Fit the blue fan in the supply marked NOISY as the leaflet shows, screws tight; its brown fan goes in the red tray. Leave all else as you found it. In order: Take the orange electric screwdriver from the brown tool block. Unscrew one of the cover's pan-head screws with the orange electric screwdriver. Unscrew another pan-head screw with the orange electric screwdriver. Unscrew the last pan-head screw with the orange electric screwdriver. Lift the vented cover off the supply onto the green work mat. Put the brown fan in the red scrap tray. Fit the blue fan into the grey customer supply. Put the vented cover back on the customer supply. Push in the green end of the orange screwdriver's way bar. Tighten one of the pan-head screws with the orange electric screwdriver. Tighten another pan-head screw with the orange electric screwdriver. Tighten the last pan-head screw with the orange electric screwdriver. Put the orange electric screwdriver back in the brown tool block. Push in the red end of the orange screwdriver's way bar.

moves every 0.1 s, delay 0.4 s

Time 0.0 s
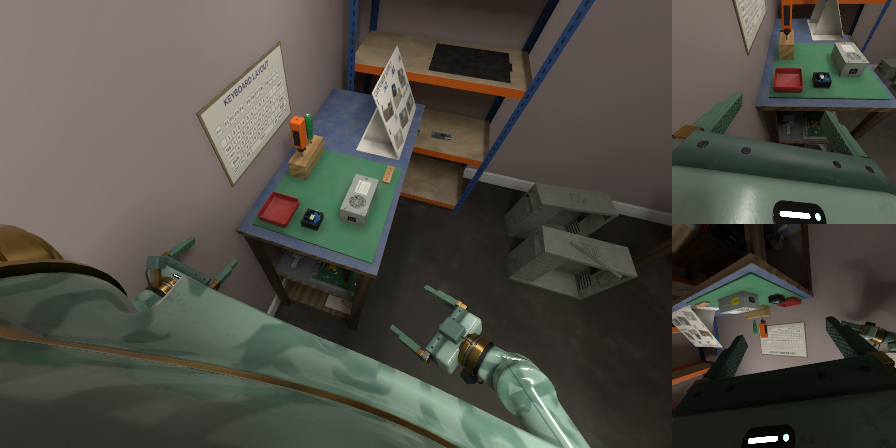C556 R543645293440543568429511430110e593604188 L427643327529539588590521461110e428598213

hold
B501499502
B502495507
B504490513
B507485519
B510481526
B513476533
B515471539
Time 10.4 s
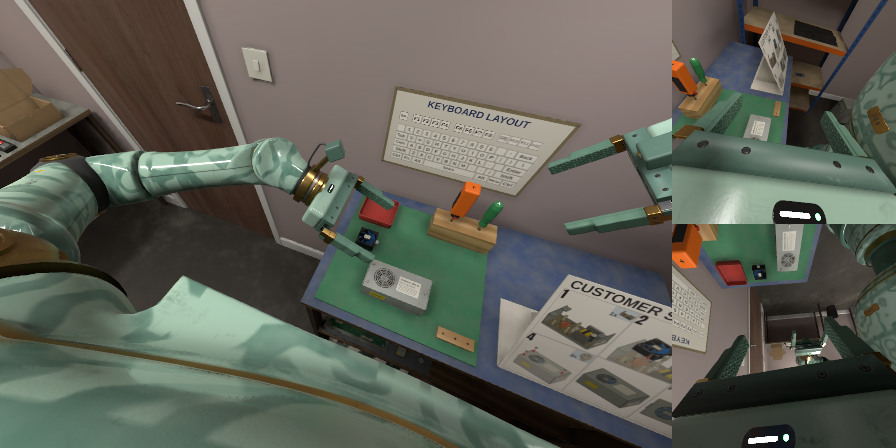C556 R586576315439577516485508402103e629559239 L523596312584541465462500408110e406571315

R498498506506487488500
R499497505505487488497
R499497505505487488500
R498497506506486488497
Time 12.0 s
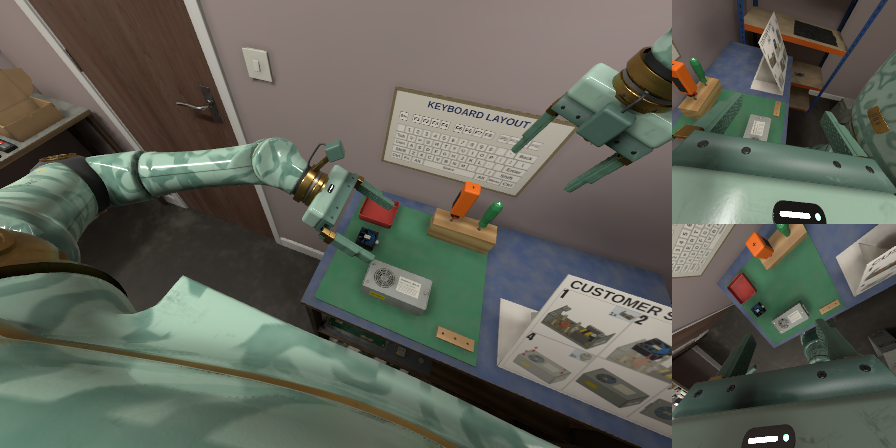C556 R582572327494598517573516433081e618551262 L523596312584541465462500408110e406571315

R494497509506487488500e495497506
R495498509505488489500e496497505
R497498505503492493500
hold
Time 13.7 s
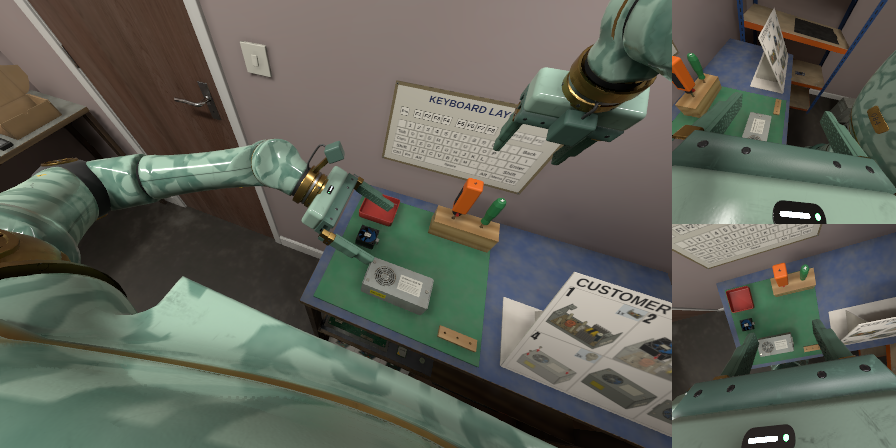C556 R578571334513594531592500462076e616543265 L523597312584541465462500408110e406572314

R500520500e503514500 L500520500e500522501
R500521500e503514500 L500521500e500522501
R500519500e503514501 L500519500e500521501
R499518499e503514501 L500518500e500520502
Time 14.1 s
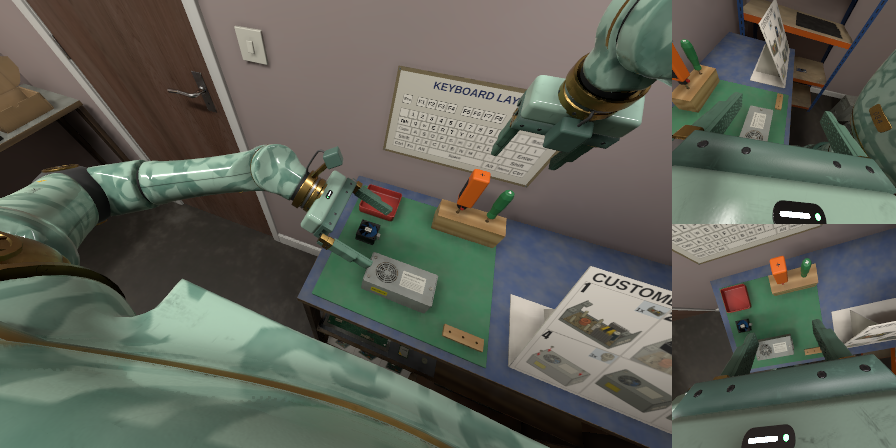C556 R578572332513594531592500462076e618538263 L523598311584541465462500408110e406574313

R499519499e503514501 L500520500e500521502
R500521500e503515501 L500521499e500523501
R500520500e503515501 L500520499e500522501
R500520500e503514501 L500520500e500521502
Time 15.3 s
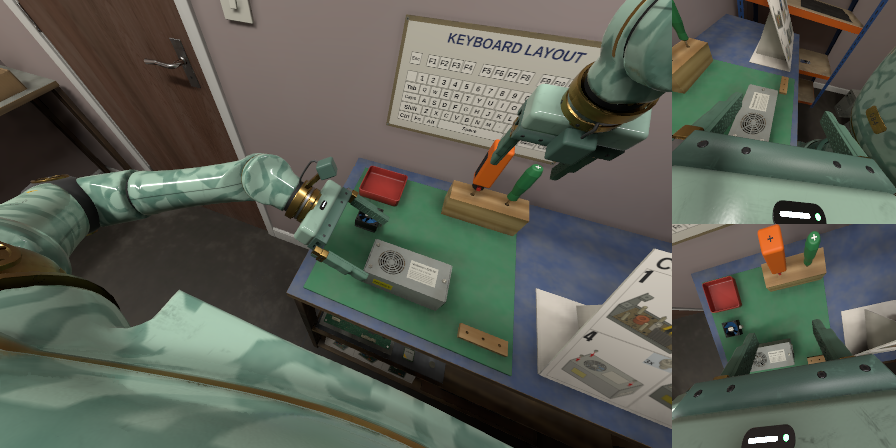C556 R576572327513594531592500462076e620530259 L520598305584541465462500408110e403575309

R500509499e503505501 L500510499e499516503
R499504499e501499499 L500504499e500509501
Re500496499
hold
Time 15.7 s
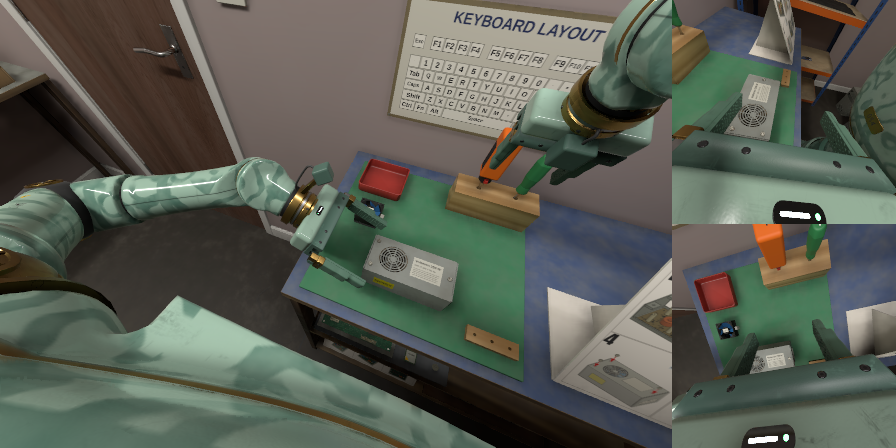C556 R574571323513594531592500462076e620526256 L519597301584541465462500408110e401577307

hold
hold
R502500503
R510500519500502500500
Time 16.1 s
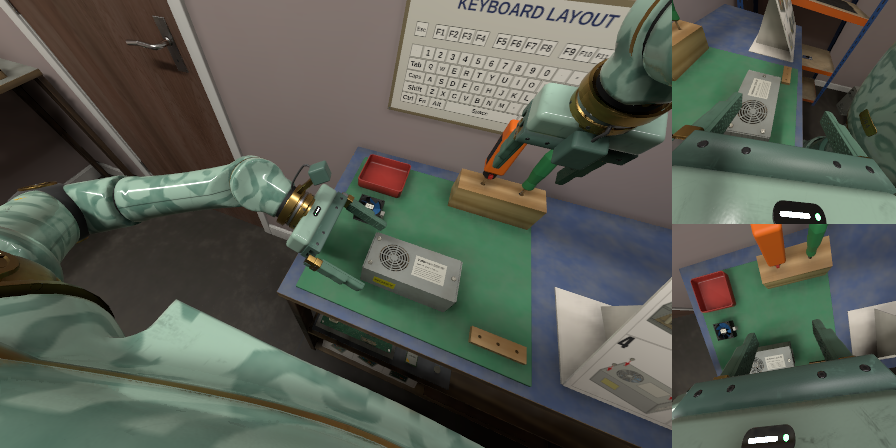C556 R574570322513594531592500462076e620522255 L518596300584541465462500408110e401576306

R520501537500503501500
R524502546500504501500
R525502547500504500500
R525500547501504500500
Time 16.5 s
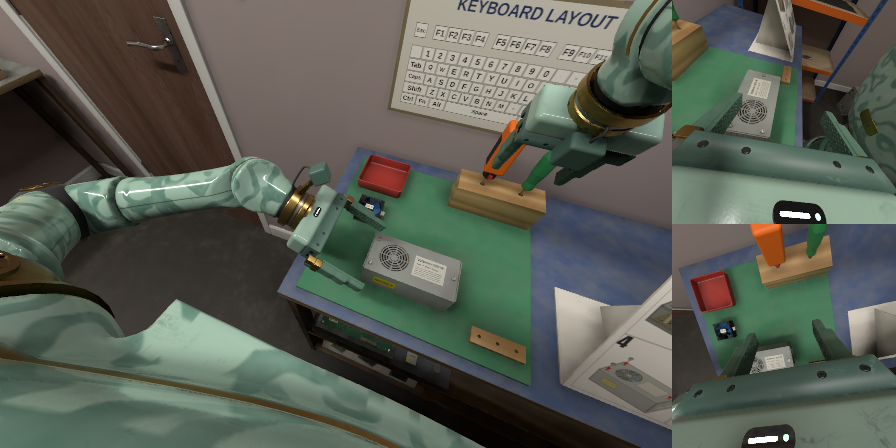C556 R574570322513594531592500462076e620523255 L518596300584541465462500408110e401576306

R523500543501504500500
R514500527
R505500509
R501499500
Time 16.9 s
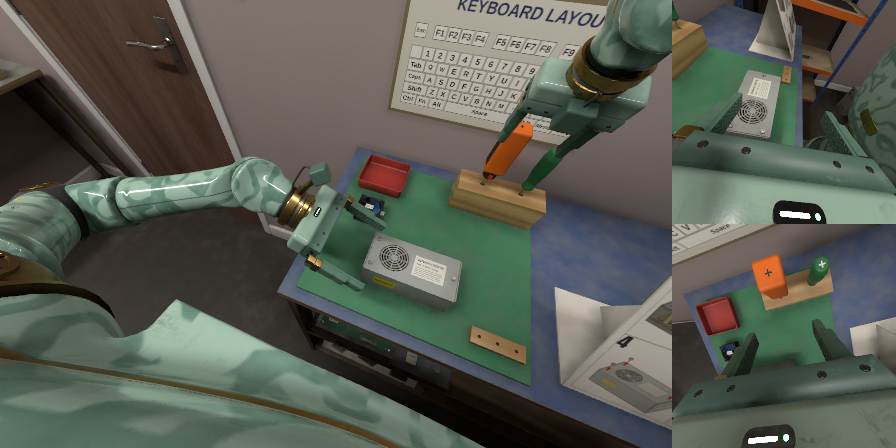C556 R585571343514595529590500456076e611527265 L518596300584541465462500408110e401576306

hold
R500502501
R499512506500496500500
R499521511500492500500
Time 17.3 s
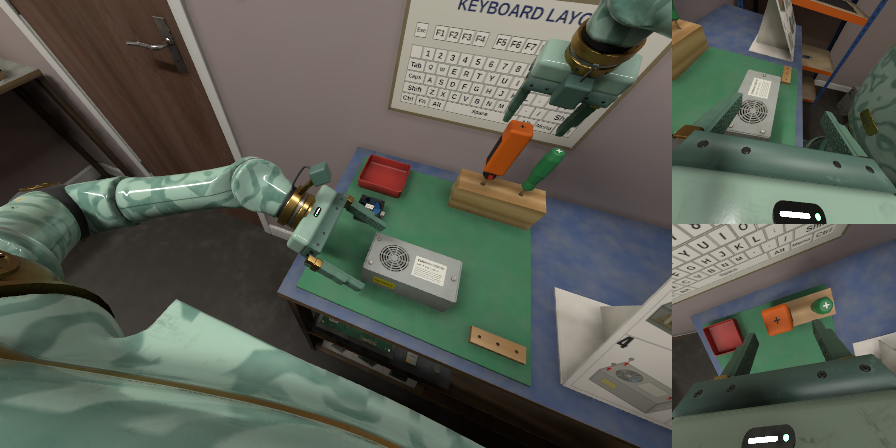C556 R590571353515595529589500454076e607528269 L518596300584541465462500408110e401576306

R501525511500494500500
R502523508
R503522507
R503522506
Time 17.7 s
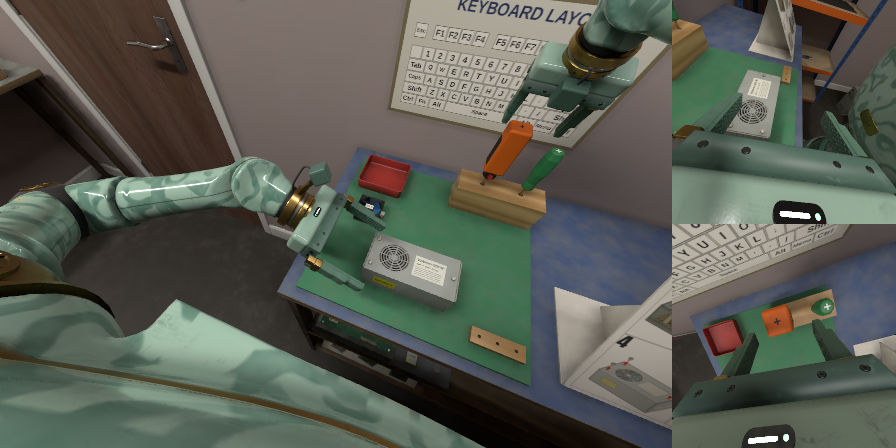C556 R590574355514595530590500457076e606531271 L518596300584541465462500408110e401576306

R503522507
R503520506
R501512504
hold
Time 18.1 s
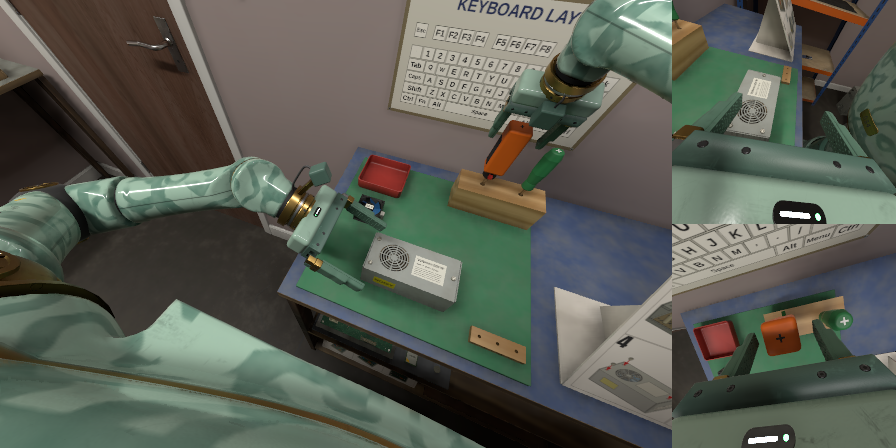C556 R590585358512595530592500461076e604537273 L518596300584541465462500408110e401576306

hold
hold
hold
hold
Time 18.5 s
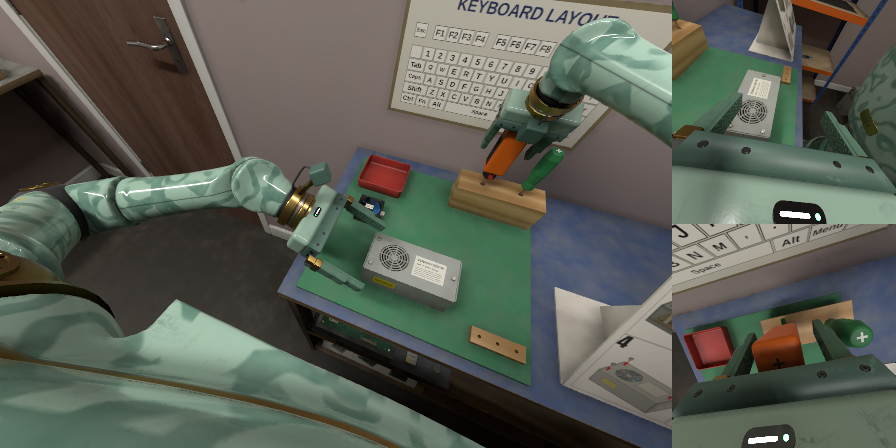C556 R591592361512595530592500461076e602541274 L518596300584541465462500408110e401576306

R500500499500500500460
R500500499500500500460
R500500499500500500460
R501499499500500500460
R501499499500500500490
R500499499500500499490
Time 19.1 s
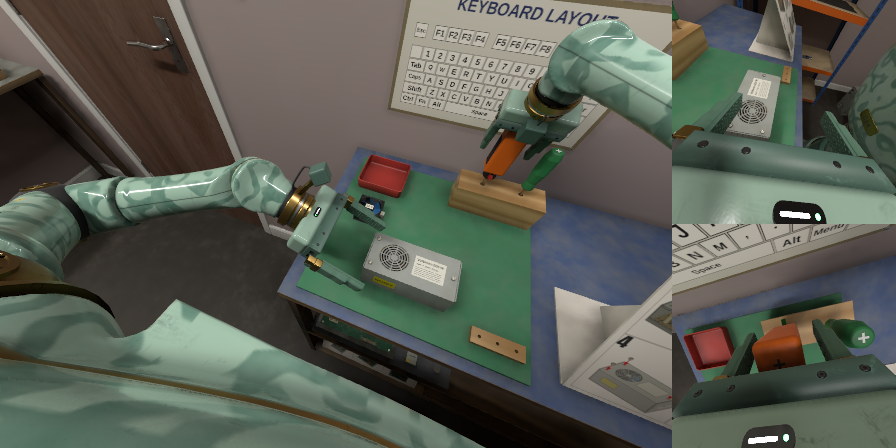C556 R591592361512595530592500461071e602541274 L518596300584541465462500408110e401576306

R500491500500501499490
R501475500500504499500
R501462499500506500500
R501459499500506500500
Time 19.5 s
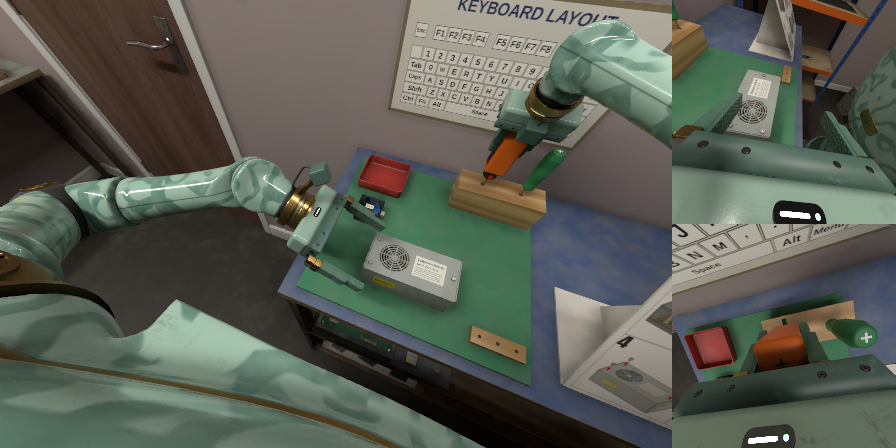C556 R591592360512595530592501461042e603541273 L518596300584541465462500408110e401576306

R500460498500507500500
R498460497500507500500
R489467490
R475481478500498500500
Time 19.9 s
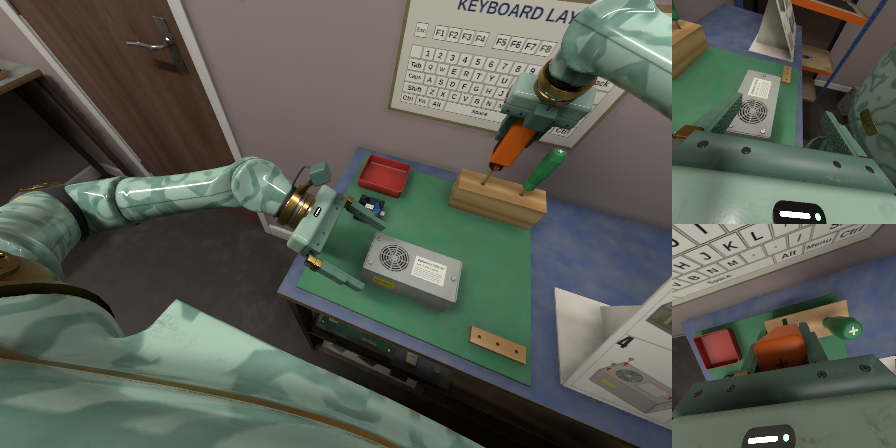C556 R592583361514595530590501456042e602536274 L518596300584541465462500408110e401576306

R466492468500493500500
R462498464499492500500
R462500464499492500500
R461501464499492500500
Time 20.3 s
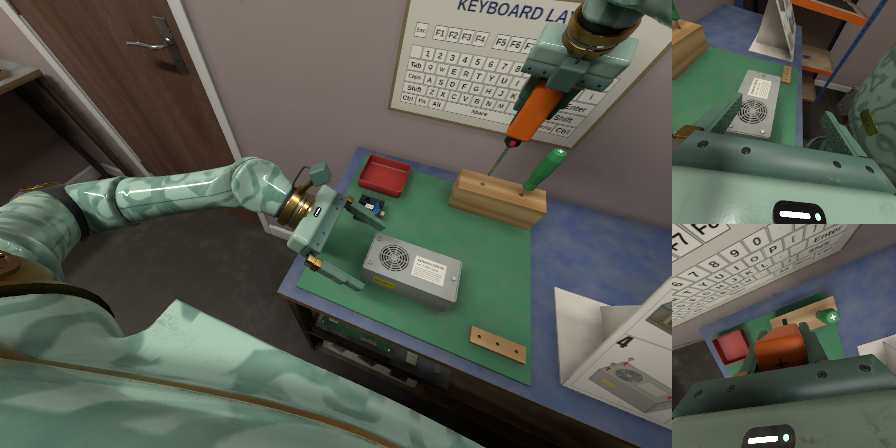C556 R590567359516595528586501448042e601527274 L518596300584541465462500408110e401576306

R461501464499492500500
R460501464499492500500
R460501464499492501500
R461501464499492501500
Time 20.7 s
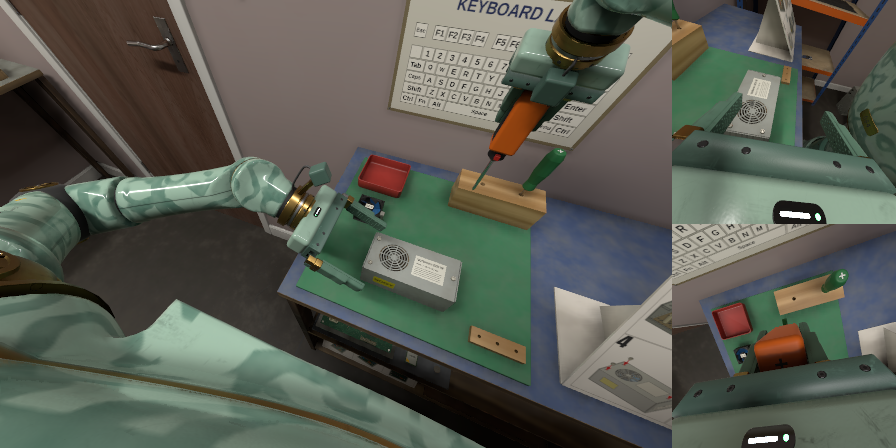C556 R573566343514594531591500459042e609524267 L518596300584541465462500408110e401576306

R461501464499492501500 L500511497
R461501464500492500500 L502530494
R459501467500492500500 L503538493
R456503471499491500500 L501533495
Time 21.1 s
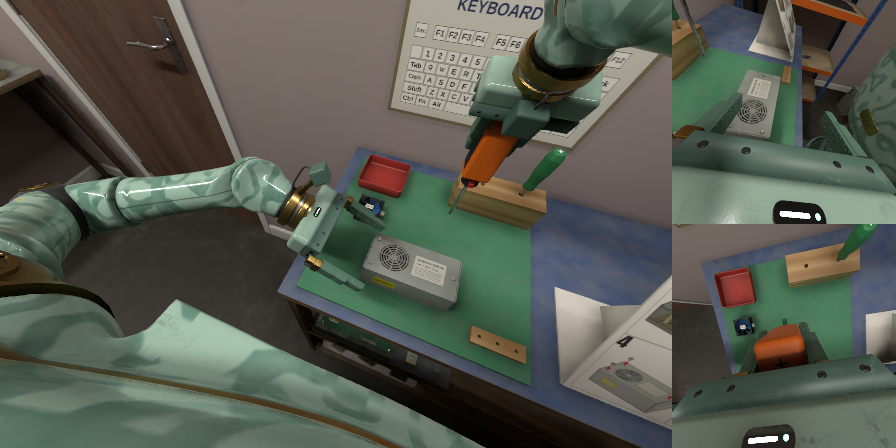C556 R556566327510594532595500470042e609520266 L518596300584541465462500408110e401576306

R453505479499491500500 L500524498
R450506489499492500500 L499518500
R460505496500494501500e471503518 L499511500
R481502499500497501500 L498509499499500502500
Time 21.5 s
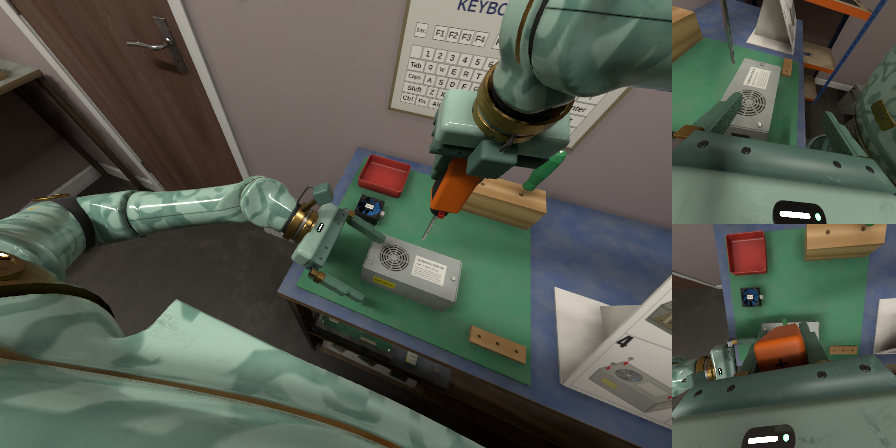C556 R539567313506594533598500481042e602515270 L519608298584540465462500408110e402582302

R497500500
L500508499
hold
R497501501
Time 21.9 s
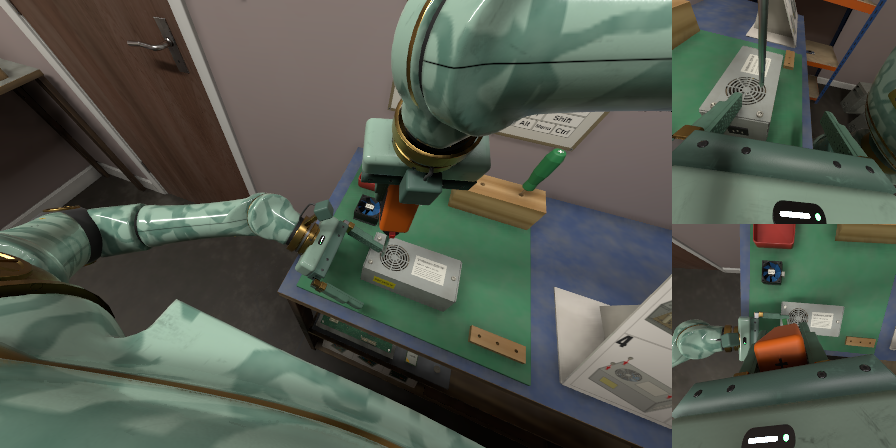C556 R522569309503594533600500491042e592514276 L520613298585539466462503408110e403583301

R495505503
R496508503501500500500
R498508502
R500508500
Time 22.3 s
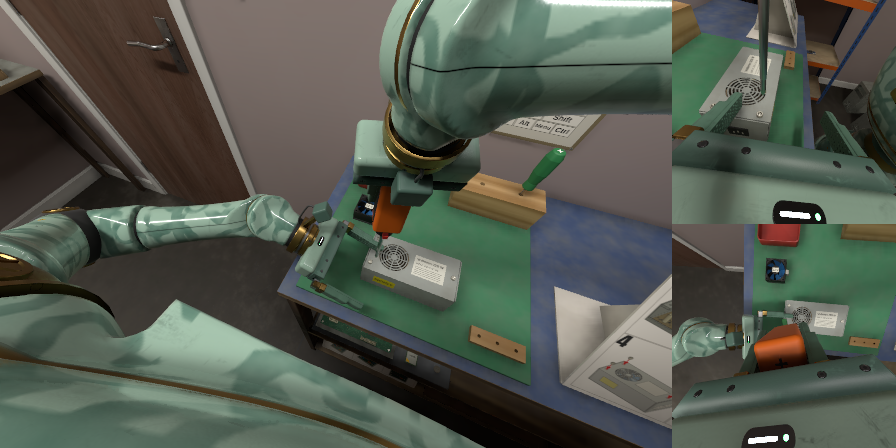C556 R521570309502594533600500492042e591515277 L520613298586539466462504408110e402583301

R500509500
R500509500
R500510500
R500507500
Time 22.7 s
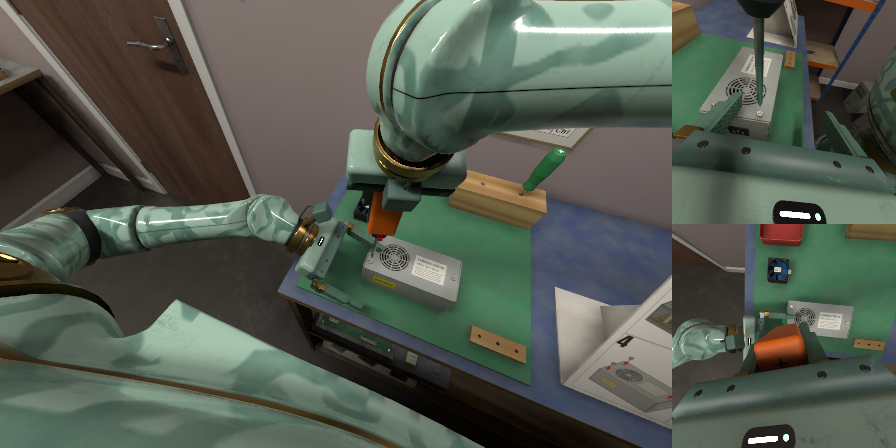C556 R520573310502594534600500492042e590517278 L520613298586539466462505408110e402583301

hold
hold
hold
hold
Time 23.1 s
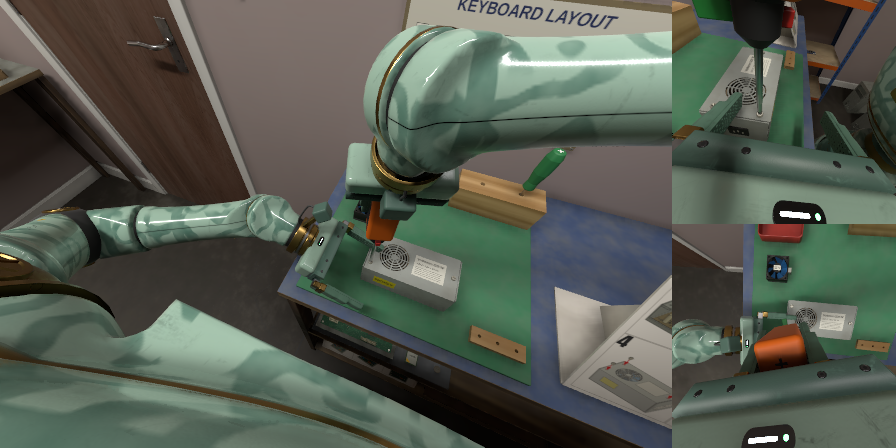C556 R520577310502594534600500492042e590519279 L520613299586539466462504408110e402583301

hold
R501507501
R501508502
hold
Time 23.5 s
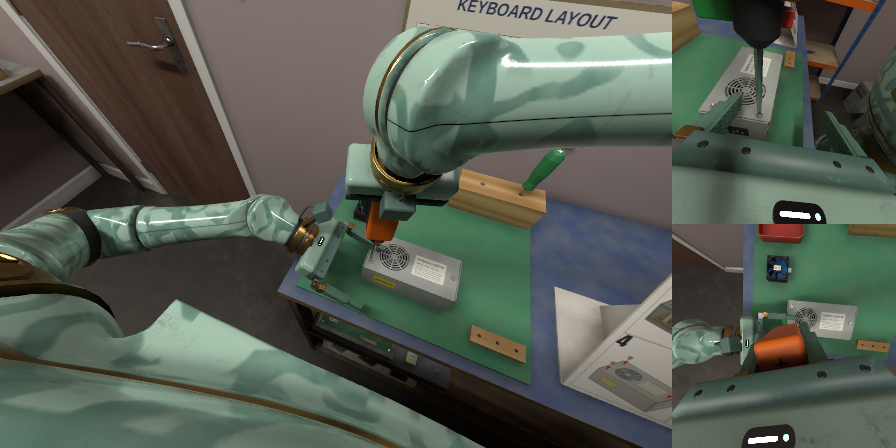C556 R520576310502594534600500492042e590519279 L520613299586539466462505408110e402583301

hold
hold
hold
hold
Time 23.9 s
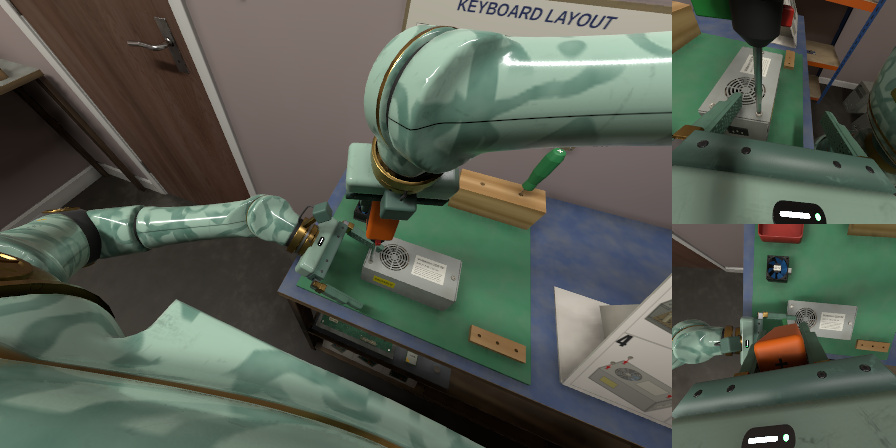C556 R520576310502594534600501492042e590519279 L520613299586539466462504408110e402583301

hold
hold
hold
hold
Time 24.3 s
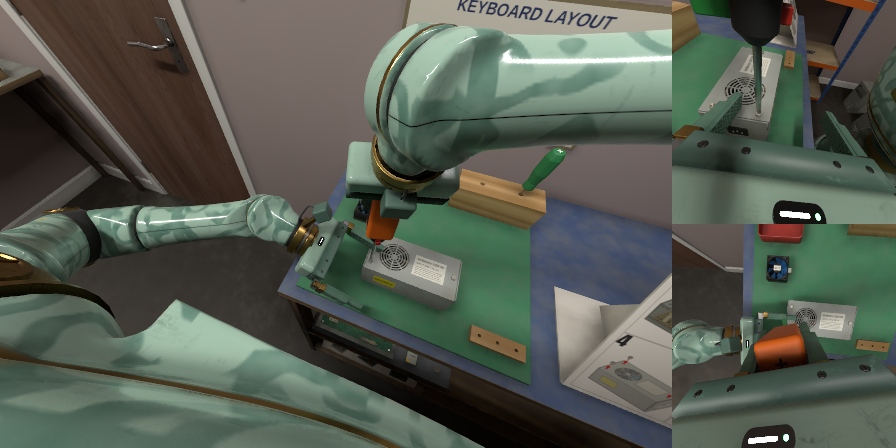C556 R520576310502594534600501492042e590519279 L520613299586539466462504408110e402583301

hold
hold
hold
hold
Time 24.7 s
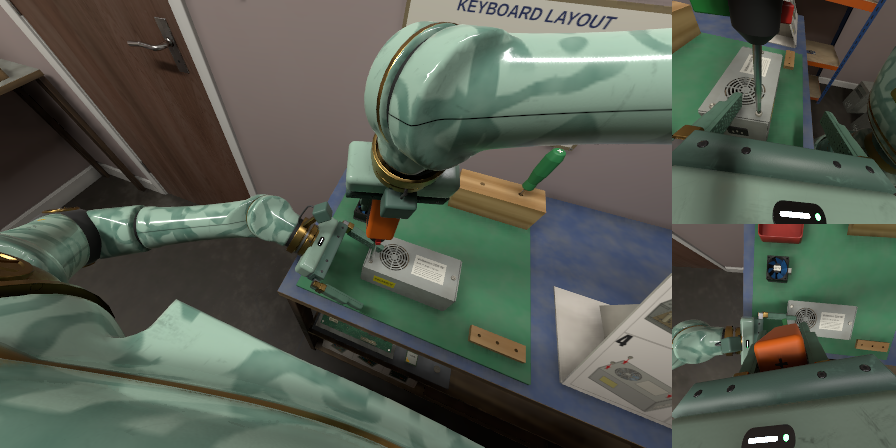C556 R520576310502594534600501492042e590519279 L520613299586539466462504408110e402583301

hold
hold
hold
R501508502
